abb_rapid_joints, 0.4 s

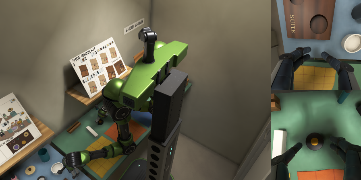R joints -26 -7 109 -152 69 -71, 455 -7 878, 32 -2 -95, -4 -100 1, 73, tips 0 -46 145, 12 44 146, -12 45 146. L joints 64 -13 127 36 -95 118, 276 477 941, 0 5 -100, 99 -12 -1, 27, tips 0 23 145, 12 -21 146, -12 -22 147. Torso joints 693. Base. Camera -427 843 2240, 41 -64 -66, -84 -54 0
T_ROB_R: MoveAbsJ [-26.2,-7.3,108.9,-151.5,68.6,-71.2], vmax, fine, tool0;
T_ROB_R: g_MoveTo 73.4;
T_ROB_R: Set_thumb [0.0,-45.8,145.1];
T_ROB_R: Set_index [11.5,44.4,146.0];
T_ROB_R: Set_middle [-11.5,45.2,146.3];
T_ROB_L: MoveAbsJ [63.8,-12.7,126.5,36.4,-95.0,117.7], vmax, fine, tool0;
T_ROB_L: g_MoveTo 27.4;
T_ROB_L: Set_thumb [0.0,22.9,145.3];
T_ROB_L: Set_index [11.5,-21.2,146.0];
T_ROB_L: Set_middle [-11.5,-21.9,146.6];
Set_torso [693.3];
Set_base [0.0,0.0,0.0];

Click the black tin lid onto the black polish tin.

T_ROB_R: MoveAbsJ [-26.6,-6.9,108.4,-151.4,68.2,-70.9], vmax, fine, tool0;
T_ROB_R: g_MoveTo 73.9;
T_ROB_R: Set_thumb [0.0,-45.7,145.1];
T_ROB_R: Set_index [11.5,44.1,146.0];
T_ROB_R: Set_middle [-11.5,44.9,146.3];
T_ROB_L: g_MoveTo 27.3;
T_ROB_L: Set_thumb [0.0,22.5,145.2];
T_ROB_L: Set_index [11.5,-21.3,146.0];
T_ROB_L: Set_middle [-11.5,-21.2,146.5];
